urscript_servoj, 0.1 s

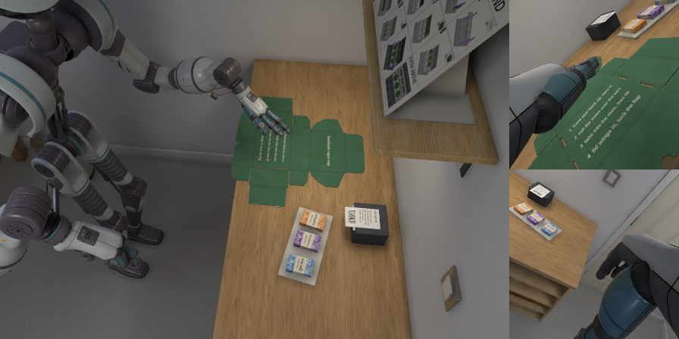R joints 6 66 38 127 74 -94 16, 469 -502 1236, 0 0 -100, 100 10 0, 67, tips 22 -3 153, 21 114 155, 8 54 93. L joints 15 24 0 120 30 -74 -1, 612 270 921, 16 -5 -99, -95 26 -16, 34, tips 73 -128 92, 37 -176 122, 6 -189 126. Torso joints 547. Base. Camera 916 -831 2220, -16 56 -81, 96 28 0
servoj([0.1120, 1.1433, 0.6608, 2.2218, 1.2993, -1.6402, 0.2843]) # right
rq_move(111) # right
set_thumb([0.022, -0.003, 0.153]) # right
set_index([0.021, 0.114, 0.155]) # right
set_middle([0.008, 0.054, 0.093]) # right
servoj([0.2653, 0.4269, -0.0001, 2.0904, 0.5273, -1.2858, -0.0202]) # left
rq_move(181) # left
set_thumb([0.073, -0.128, 0.092]) # left
set_index([0.037, -0.176, 0.122]) # left
set_middle([0.006, -0.189, 0.126]) # left
set_torso([0.547])
set_base([0.000, 0.000, 0.0000])

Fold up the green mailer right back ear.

servoj([0.1895, 1.1727, 0.4795, 2.2391, 1.2846, -1.5363, 0.3198]) # right
rq_move(138) # right
set_thumb([0.022, 0.007, 0.153]) # right
set_index([0.021, 0.105, 0.155]) # right
servoj([0.2308, 0.4139, -0.0068, 2.0534, 0.5118, -1.2150, -0.0464]) # left
set_thumb([0.074, -0.128, 0.092]) # left
set_index([0.038, -0.178, 0.120]) # left
set_middle([0.006, -0.188, 0.127]) # left
set_base([0.000, 0.000, -0.0002])
